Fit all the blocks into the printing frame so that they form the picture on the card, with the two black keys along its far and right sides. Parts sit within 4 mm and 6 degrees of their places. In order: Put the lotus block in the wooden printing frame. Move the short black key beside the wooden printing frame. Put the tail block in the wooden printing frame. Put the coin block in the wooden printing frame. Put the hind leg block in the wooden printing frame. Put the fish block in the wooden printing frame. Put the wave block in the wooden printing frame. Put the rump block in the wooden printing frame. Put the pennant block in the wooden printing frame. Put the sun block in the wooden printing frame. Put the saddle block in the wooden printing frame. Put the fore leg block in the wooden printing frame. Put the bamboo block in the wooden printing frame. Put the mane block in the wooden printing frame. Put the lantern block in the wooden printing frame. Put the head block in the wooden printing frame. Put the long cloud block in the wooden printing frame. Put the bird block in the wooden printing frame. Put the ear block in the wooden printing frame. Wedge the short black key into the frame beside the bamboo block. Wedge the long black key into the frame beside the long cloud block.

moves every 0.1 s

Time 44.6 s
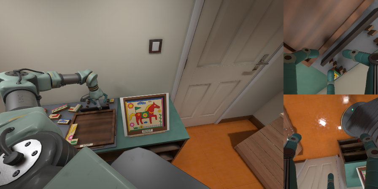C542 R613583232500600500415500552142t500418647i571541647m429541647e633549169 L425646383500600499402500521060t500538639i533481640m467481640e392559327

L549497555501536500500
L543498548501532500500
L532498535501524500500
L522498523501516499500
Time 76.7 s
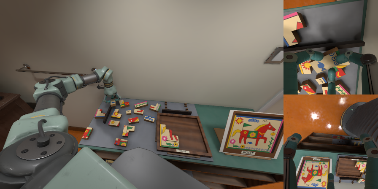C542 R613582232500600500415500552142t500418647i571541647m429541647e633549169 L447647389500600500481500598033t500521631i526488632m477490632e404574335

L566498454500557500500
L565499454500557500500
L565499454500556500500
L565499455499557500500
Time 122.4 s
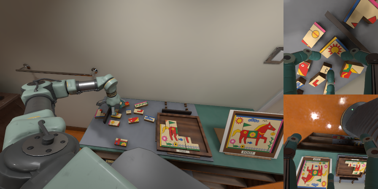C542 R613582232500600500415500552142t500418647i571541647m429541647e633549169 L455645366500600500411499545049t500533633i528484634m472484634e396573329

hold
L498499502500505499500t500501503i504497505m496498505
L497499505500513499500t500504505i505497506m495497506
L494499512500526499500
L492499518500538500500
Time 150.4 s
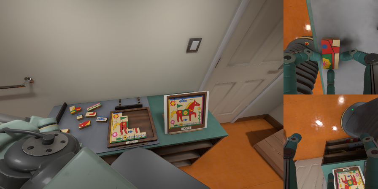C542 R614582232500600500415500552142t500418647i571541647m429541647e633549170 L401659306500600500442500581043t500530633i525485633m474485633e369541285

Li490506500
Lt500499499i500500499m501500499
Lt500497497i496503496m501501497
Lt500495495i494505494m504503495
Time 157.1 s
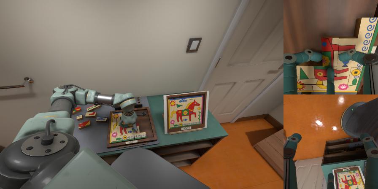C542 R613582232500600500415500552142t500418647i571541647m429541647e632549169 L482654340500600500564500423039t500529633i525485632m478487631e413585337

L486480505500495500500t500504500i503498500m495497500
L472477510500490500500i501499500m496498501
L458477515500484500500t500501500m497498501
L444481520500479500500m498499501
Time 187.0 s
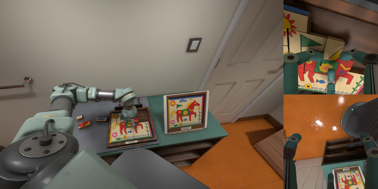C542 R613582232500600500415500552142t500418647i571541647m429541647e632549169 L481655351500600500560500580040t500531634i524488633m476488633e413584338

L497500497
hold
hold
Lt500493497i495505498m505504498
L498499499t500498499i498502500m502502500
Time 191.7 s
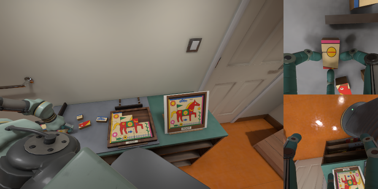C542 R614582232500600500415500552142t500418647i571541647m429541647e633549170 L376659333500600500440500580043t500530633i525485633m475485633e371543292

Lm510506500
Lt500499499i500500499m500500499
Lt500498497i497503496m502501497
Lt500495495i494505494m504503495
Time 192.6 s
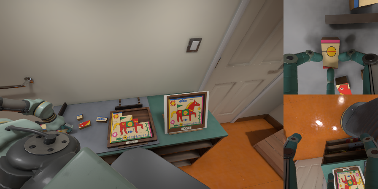C542 R614582232500600500415500552142t500418647i571541647m429541647e633549170 L376659333500600500440500580037t500527633i523485633m479487632e371543292

L500492499
L500484499
L501477499
L506472500500505500500
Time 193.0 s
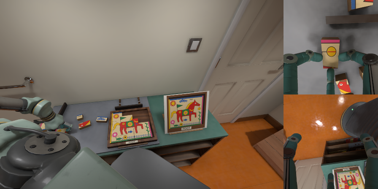C542 R614582232500600500415500552142t500418647i571541647m429541647e633549170 L377655333500600500440500580037t500527633i523485633m479487632e371541290

L515472501500511500500e499489489
L531478504500523500500t500493496i492508495
L548484507500534500500
L563492510500545500500
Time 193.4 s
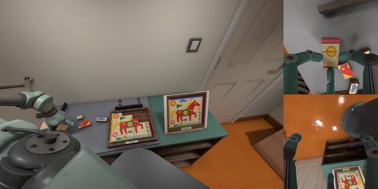C542 R614582232500600500415500552142t500418647i571541647m429541647e633549170 L385647334500600500459500591037t500527633i524485633m479487632e371537288

L573496512500552500500
L578499513500556500500
L579499512499557500500
L579499512499557499500i493509495m504502498
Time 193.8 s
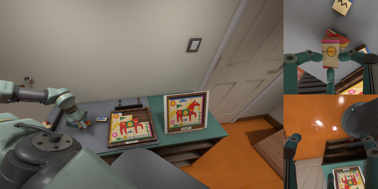C542 R614582232500600500415500552142t500418647i571541647m429541647e633549170 L411646339499600500523500597037t500527633i524486633m479487632e374542300

L579499512500557499500
L579499512500557499500
L580499512500557499500
L580499512500557500500
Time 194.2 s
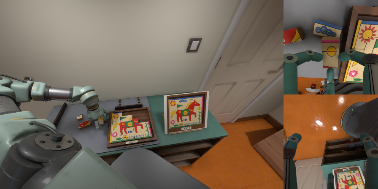C542 R614582232500600500415500552142t500418647i571541647m429541647e633549170 L438647343500600499579501561037t500527633i524486633m479487632e381558314

L580499512500558500500e547556548
L579499512501558500500m503502499e557546549
L579498513501558500500
L579498513500558500500
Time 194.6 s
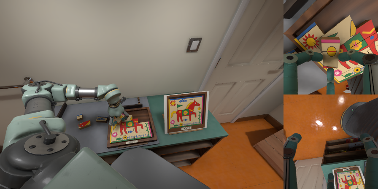C542 R613582232500600500415500552142t500418647i571541647m429541647e633549170 L466647347500600500600500497037t500527633i524486633m479487632e399575331

L578498512500557500500
L572499511500553500500
L563499509500546499500
L547499507500535499500
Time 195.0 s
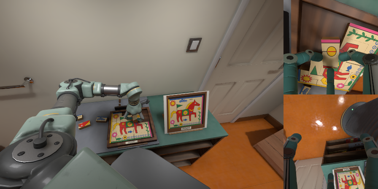C542 R613582232500600500415500552142t500418647i571541647m429541647e632549169 L491647352499600500578500437037t500527633i524486633m479487632e422580343

L531498504500524499500t500492496m502501500
L515498502
L505498500501505499500
L500499500
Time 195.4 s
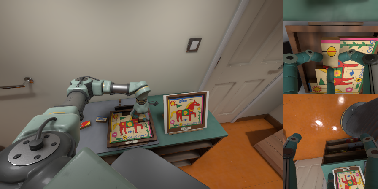C542 R613582232500600500415500552142t500418647i571541647m429541647e632549169 L500646353500600500563500422037t500527633i524486633m479487633e430580346

hold
L499499500500500500500
hold
L499499499
hold
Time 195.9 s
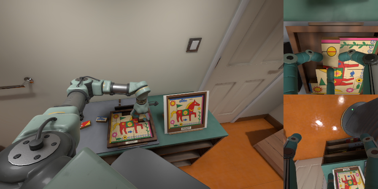C542 R613582232500600500415500552142t500418647i571541647m429541647e632549169 L500646353500600500562500422037t500527633i524486633m479487633e430580346

hold
hold
L498499499
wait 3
L498501499
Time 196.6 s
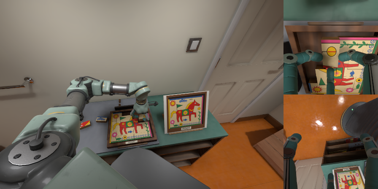C542 R613582232500600500415500552142t500418647i571541647m429541647e632549169 L499647353500600500562500422037t500527633i524486633m479487633e430580346

L497503499
L497507499
L498510499
L499513500
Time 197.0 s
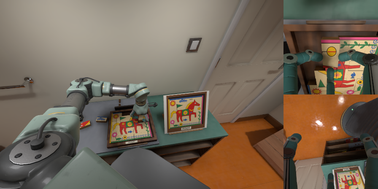C542 R613582232500600500415500552142t500418647i571541647m429541647e632549169 L499649353500600500562500422037t500527633i524486633m479487633e429581346

L499514500
L499513500
L499511499500500500500
L499507498
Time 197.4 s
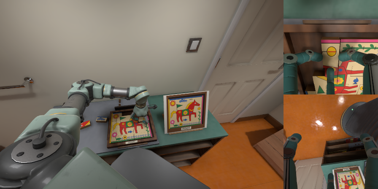C542 R613582232500600500415500552142t500418647i571541647m429541647e632549169 L499654353500600500563500422037t500527633i524486633m479487633e430584345

L498505497
L497502497
L497501497
hold
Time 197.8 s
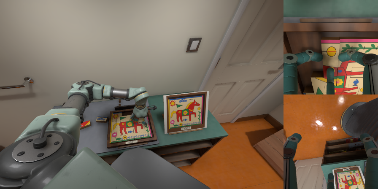C542 R613582232500600500415500552142t500418647i571541647m429541647e632549169 L498655352500600500563500422037t500527633i524486633m479487633e429585345

L498500498
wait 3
Lt500496498i496505497m501501499
Lt500500501i499500500m501500500
L499497499t500502500i501499500m499499500
L498494499t500503500i503499500m497498500
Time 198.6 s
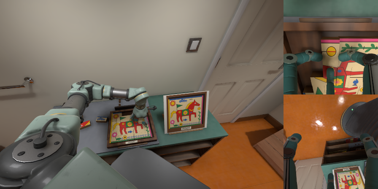C542 R613582232500600500415500552142t500418647i571541647m429541647e632549169 L498655352500600500563500422037t500527633i524485633m479487633e429585345

L492487499500499500500t500505500i504498500m496498500
L483481499i503499500m494497500
L467477498500497500500m496498500
L451477496500496500500m497499500
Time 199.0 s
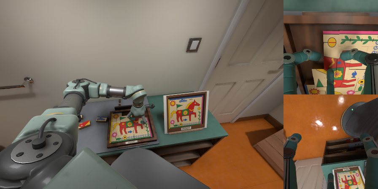C542 R613582232500600500415500552142t500418647i571541647m429541647e632549169 L493650351500600500564500423047t500532633i528484633m474484633e424581344

L434481495500494500500
L424486494500494500500
L419492494500493500500t500499500
L418496494500493500500
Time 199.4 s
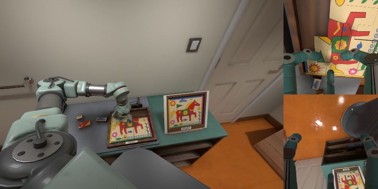C542 R613582232500600500415500552142t500418647i571541647m429541647e632549169 L469645350500600500569500428048t500532633i528484633m473484633e402573334

L418498494499493500500
L418499493499493500500
L418499494500493500500
L418499493500493500500
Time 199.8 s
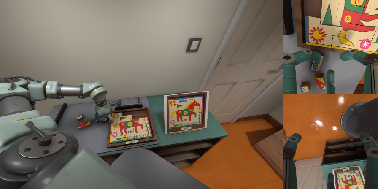C542 R613582232500600500415500552142t500418647i571541647m429541647e633549170 L441645348500600500575500434047t500531633i528484633m473484633e383561317

L418499493500493500500
L420499493500493500500
L425499494500494500500
L434498495500494500500
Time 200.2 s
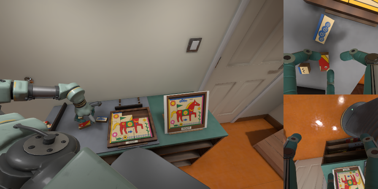C542 R614582232500600500415500552142t500418647i571541647m429541647e633549170 L414645346500600500580499440047t500531633i528484633m473484633e374548302

L450498496
L467498497500497501500
L483499498
hold
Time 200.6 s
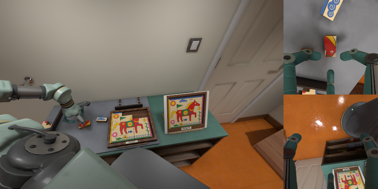C542 R614582232500600500415500552142t500418647i571541647m429541647e633549170 L400645345500600499582500443047t500531633i528484633m473484633e373544296

hold
hold
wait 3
L501498500
hold
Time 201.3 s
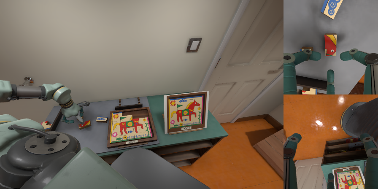C542 R614582232500600500415500552142t500418647i571541647m429541647e633549170 L400645345500600499582500443047t500531633i528484633m473484633e373543296

hold
hold
L500503499e498505498
L500508498501500499500e499506500
L500515498
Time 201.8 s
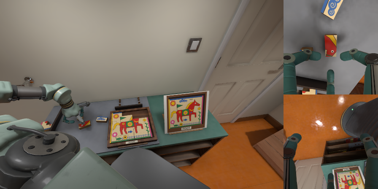C542 R614582232500600500415500552142t500418647i571541647m429541647e633549170 L400646345500600500582500443047t500531633i528484633m473484633e372545296

L499519498
L500522499
L500522499
L500520499
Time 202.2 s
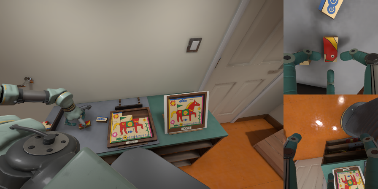C542 R614582232500600500415500552142t500418647i571541647m429541647e633549170 L400653345501600500583500444047t500531633i528484633m473484633e373548299

L500516499
L500511499
L500507499
hold
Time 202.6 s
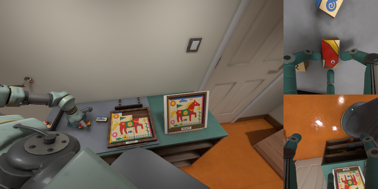C542 R614582232500600500415500552142t500418647i571541647m429541647e633549170 L400659345501600500582500443047t500531633i528484633m473484633e374550302

L499501499
hold
Lt500497500i497502500m504503500
Lt500489500i490506500m510507500
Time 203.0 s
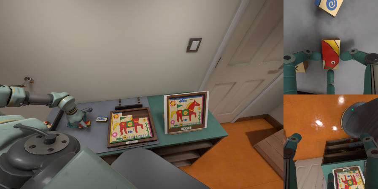C542 R614582232500600500415500552142t500418647i571541647m429541647e633549170 L399659345500600500582500443046t500531633i527484633m473484633e374550302

Lm510506500
Lt500499499i495503499m501501499
Lt500497497i496503496m502501497
Lt500495495i494505494m505503495
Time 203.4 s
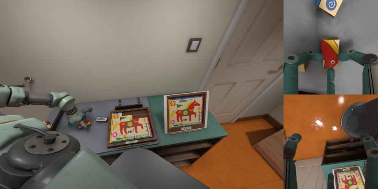C542 R614582232500600500415500552142t500418647i571541647m429541647e633549170 L399659345500600500582500443038t500527634i523486634m477487633e374550302

Lt500493496i493505494m507503496
Li493506495m506503497
Lm505503498
hold
hold
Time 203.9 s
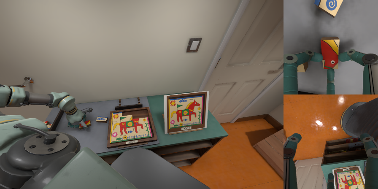C542 R614582232500600500415500552142t500418647i571541647m429541647e633549170 L399659345500600500582500443037t500527633i523485633m479487631e374550302

L500496499
L500492499
L500484499
L501477499500499500500i494508495m504503498
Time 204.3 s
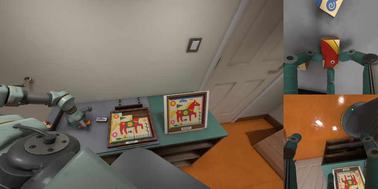C542 R614582232500600500415500552142t500418647i571541647m429541647e633549170 L400656345500600500583500444037t500527633i523485633m479488632e374549301

L506473500500495500500
L514473501500488500500
L528478504500476500500
L542484507500465500500
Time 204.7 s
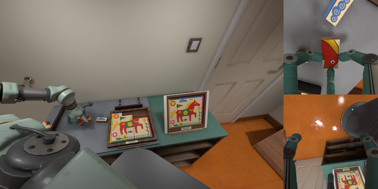C542 R614582232500600500415500552142t500418647i571541647m429541647e633549170 L405648346500600500591500459037t500527633i524486633m479488632e373546299

L556491510500454500500
L564495511500447500500
L568498512500442500500
L569499511500440500500t500493496m503502499
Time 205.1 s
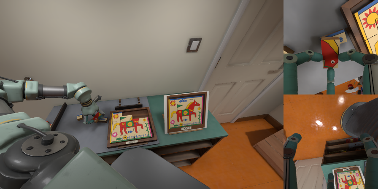C542 R614582232500600500415500552142t500418647i571541647m429541647e633549170 L427647350500600500598500520037t500527633i524486633m479488632e377554308

L570499511500440500500
L570498511500440500500
L570498511500441500500e540530544
L570498511500441500500
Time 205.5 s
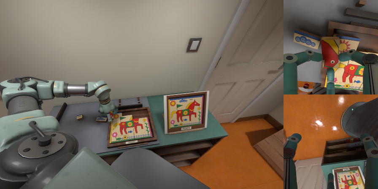C542 R613582232500600500415500552142t500418647i571541647m429541647e633549170 L451647354500600500561500579037t500527633i524486633m479488632e389566323

L570498512500441500500
L570499512501440500500
L569499512501440500500
L568499511501441500500i494509496m502502500
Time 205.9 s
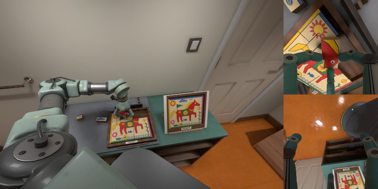C542 R613582232500600500415500552142t500418647i571541647m429541647e632549169 L475647358500600500495500600037t500527633i524486633m479488632e406575336

L563498510500445499500
L556498508500452499500
L542499506500463499500
L528499504500475500500
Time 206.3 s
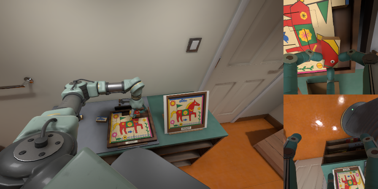C542 R613582232500600500415500552142t500418647i571541647m429541647e632549169 L494646361500600500444500583037t500527633i524486633m479488633e424583343

L513499502501487500500
Li495507496m500501499
Lt500494497i495506497m499500500
hold
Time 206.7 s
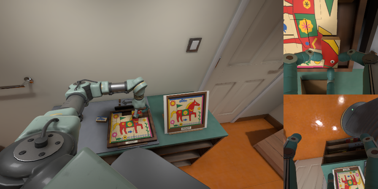C542 R613582232500600500415500552142t500418647i571541647m429541647e632549169 L496646362500600501438500578037t500527633i525486633m479488632e427584344

Li495506496
Lt500496498i496504498m501500499
hold
hold
Li496505497
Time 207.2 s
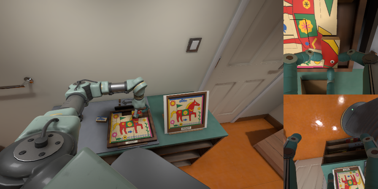C542 R613582232500600500415500552142t500418647i571541647m429541647e632549169 L496646362500600501438500578037t500527633i525485633m479488632e427584344

Li495505497m501501499
L499499500t500495497i495506496m502501498
hold
Lm502501499
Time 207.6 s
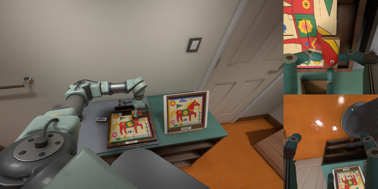C542 R613582232500600500415500552142t500418647i571541647m429541647e632549169 L496647362500600501438500578037t500527633i525485633m479488631e427584344

hold
L500499500499499500500
L502501500499498500500
L502504501
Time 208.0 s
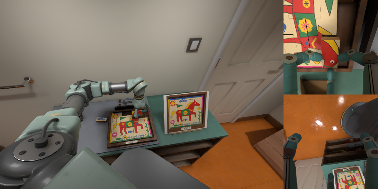C542 R613582232500600500415500552142t500418647i571541647m429541647e632549169 L496647362500600500437500577037t500527633i525485633m479488631e428584344

L501509500
L500512500
L499514499
L499513499
